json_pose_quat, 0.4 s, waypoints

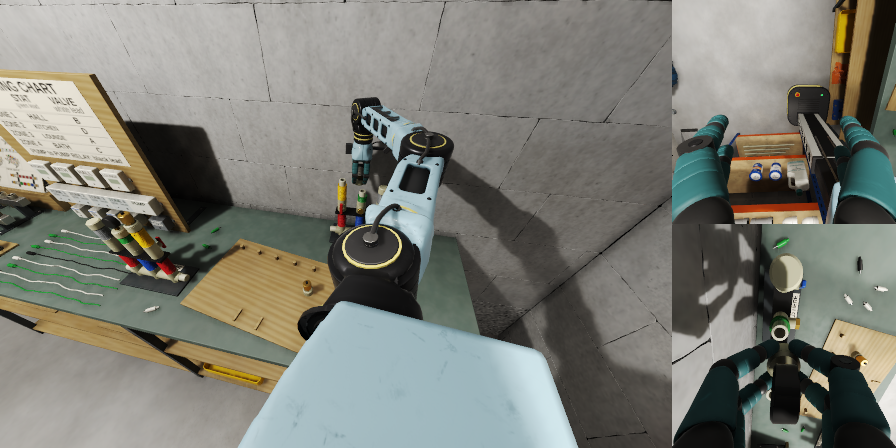R 178 -766 296, 1 2 -100, -21 98 2, 8, tips 19 -12 130, 19 13 131, -19 12 131, -19 -14 130. L 291 258 446, 0 0 -100, 0 -100 0, 112, tips 19 66 131, 19 -66 131, -19 -66 131, -19 66 131. Base. Head -74 43. Camera 74 -82 715, 20 -71 -68, -96 -27 0
{"right": {"position": [0.178, -0.766, 0.296], "rotation": [0.006, -0.103, 0.995, 0.009], "gripper": 0.008, "thumb": [0.019, -0.012, 0.130], "index": [0.019, 0.013, 0.131], "middle": [-0.019, 0.012, 0.131], "ring": [-0.019, -0.014, 0.130]}, "left": {"position": [0.291, 0.258, 0.446], "rotation": [0.000, -1.000, -0.001, 0.001], "gripper": 0.112, "thumb": [0.019, 0.066, 0.131], "index": [0.019, -0.066, 0.131], "middle": [-0.019, -0.066, 0.131], "ring": [-0.019, 0.066, 0.131]}, "base": [0.000, 0.000, 0.000], "head": [-1.300, 0.747]}

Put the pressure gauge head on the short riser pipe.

{"right": {"position": [0.176, -0.774, 0.288], "rotation": [-0.002, -0.083, 0.997, 0.004], "gripper": 0.000, "thumb": [0.018, -0.003, 0.127], "index": [0.019, -0.002, 0.125], "middle": [-0.019, -0.003, 0.124], "ring": [-0.018, 0.001, 0.123]}, "left": {"position": [0.292, 0.259, 0.446]}, "head": [-1.297, 0.747]}
